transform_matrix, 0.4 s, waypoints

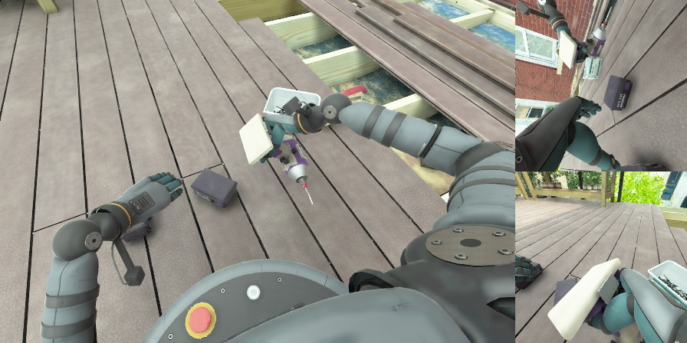R 466 -200 172, -10 55 -83, 99 9 -6, 20, tips 22 18 125, 21 58 123, 5 48 111, -12 53 114, -32 59 112. L 450 80 134, 53 7 -85, -26 96 -8, 96, tips 15 8 124, 21 -102 125, 4 -102 125, -13 -103 122, -28 -102 104. Head -25 56. Camera 116 -28 652, 50 -24 -83, -42 -91 0
right matrix: -0.036 0.994 -0.101 0.466 0.830 0.086 0.551 -0.200 0.557 -0.064 -0.828 0.172; gripper: 0.020; thumb: 0.022 0.018 0.125; index: 0.021 0.058 0.123; middle: 0.005 0.048 0.111; ring: -0.012 0.053 0.114; little: -0.032 0.059 0.112
left matrix: -0.807 -0.262 0.529 0.450 -0.265 0.962 0.071 0.080 -0.527 -0.083 -0.845 0.134; gripper: 0.096; thumb: 0.015 0.008 0.124; index: 0.021 -0.102 0.125; middle: 0.004 -0.102 0.125; ring: -0.013 -0.103 0.122; little: -0.028 -0.102 0.104
head: -0.437 0.978

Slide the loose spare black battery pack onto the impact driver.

right matrix: -0.033 0.994 -0.106 0.466 0.839 0.086 0.537 -0.201 0.542 -0.071 -0.837 0.175; gripper: 0.005; thumb: 0.020 0.030 0.124; index: 0.021 0.052 0.122; middle: 0.005 0.041 0.106; ring: -0.011 0.049 0.111; little: -0.024 0.049 0.108
left matrix: -0.825 -0.545 0.153 0.476 -0.545 0.837 0.046 -0.027 -0.153 -0.045 -0.987 0.124; index: 0.021 -0.102 0.126; middle: 0.004 -0.103 0.125
head: -0.439 0.978
